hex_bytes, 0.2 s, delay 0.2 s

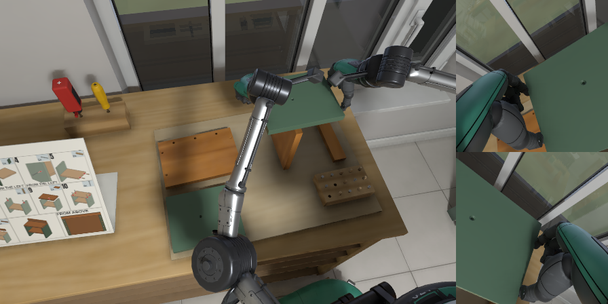R 282 623 533, 1 100 0, -22 0 97, 44, tips 9 6 124, 12 87 125, 7 44 72, -10 40 64, -21 40 58. L 84 625 495, 9 100 2, 27 -1 -96, 44, tips 8 -8 124, 12 -90 125, 6 -43 73, -10 -40 64, -21 -39 58. Base. Camera 880, 1 87 50, 100 -1 0

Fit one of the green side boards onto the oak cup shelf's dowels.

8047FA82E8008008008A08008008008008008008008008008008008008008008008028048298008008008A3800800800800800800800800800800800800800800800800800800
